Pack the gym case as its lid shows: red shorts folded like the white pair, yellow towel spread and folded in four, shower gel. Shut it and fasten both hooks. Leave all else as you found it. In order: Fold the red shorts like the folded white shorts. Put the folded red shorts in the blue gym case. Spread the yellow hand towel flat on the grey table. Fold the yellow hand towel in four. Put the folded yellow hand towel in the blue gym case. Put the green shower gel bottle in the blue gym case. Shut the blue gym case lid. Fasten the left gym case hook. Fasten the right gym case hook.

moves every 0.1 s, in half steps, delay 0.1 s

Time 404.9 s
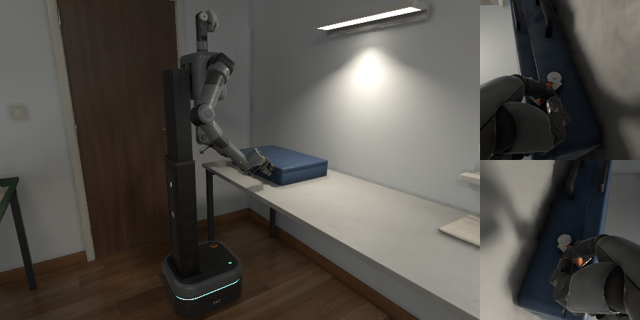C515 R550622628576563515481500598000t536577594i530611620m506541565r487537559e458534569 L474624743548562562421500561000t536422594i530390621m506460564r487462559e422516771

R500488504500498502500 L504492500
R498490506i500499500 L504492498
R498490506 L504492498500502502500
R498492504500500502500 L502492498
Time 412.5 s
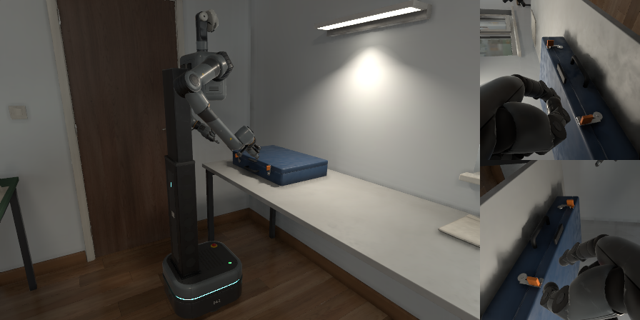C515 R527592612569566531459499591020t530541622i529608622m506548602r488534585e446501550 L451593729558566547438500578000t536422594i530390621m506459564r487462559e399487776

Rt492471496
Rm500512499r498518498
Rr499510498
Lt500501501
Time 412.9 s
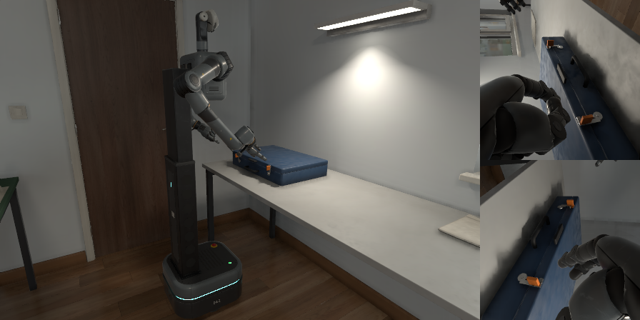C515 R527592612569566531459499591096t518489623i529606623m506604625r483600622e446501550 L451593729558566547438500578000t536422594i530390621m506459564r487462559e399487776

Rm500501500 Lt499510511i500501500m500501507r500501502
Lt496532526i500502502m500497530r501504516
Lt488568530i500504502m500473553r500484551
Lt485577519i500504502m500440552r497451560
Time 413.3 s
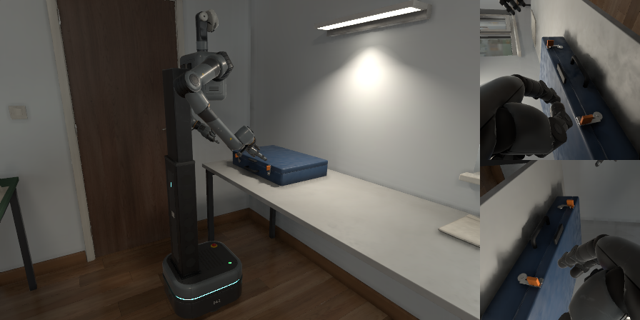C515 R527592612569566531459499591096t517487622i529606623m506607625r482606621e446501550 L451593729558566547438500578000t535431605i530390621m506461573r487464563e399487776

Lt486558505r495433544
Lt491533496m500462509r495443515
Lt495515496m500480499
Lr499488498
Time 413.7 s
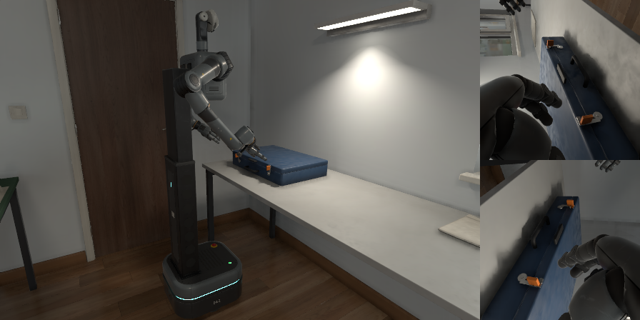C515 R527592612569566531459499591096t517487622i529606623m506607625r482606621e446501550 L451593729558566547438500578093t519508623i529394623m506402625r483401622e399487776

Lm500493500r500495499
hold
hold
hold
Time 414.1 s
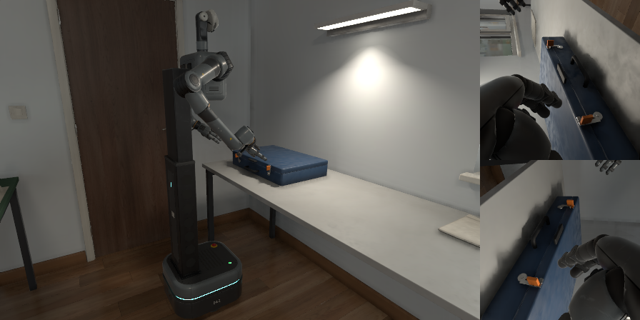C515 R527592612569566531459499591096t517487622i529606623m506607625r482606621e446501550 L451593729558566547438500578096t517513622i529394623m506393625r482394621e399487776

hold
hold
hold
hold
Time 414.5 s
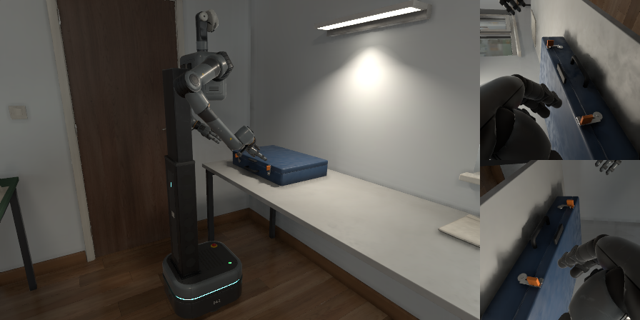C515 R527592612569566531459499591096t517487622i529606623m506607625r482606621e446501550 L451593729558566547438500578096t517513622i529394623m506393625r482393621e399487776

hold
hold
hold
hold
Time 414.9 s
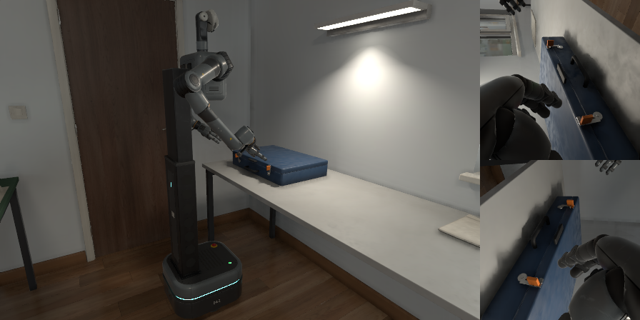C515 R527592612569566531459499591096t517487622i529606623m506607625r482606621e446501550 L451593729558566547438500578096t517513622i529394623m506393625r482393621e399487776

done
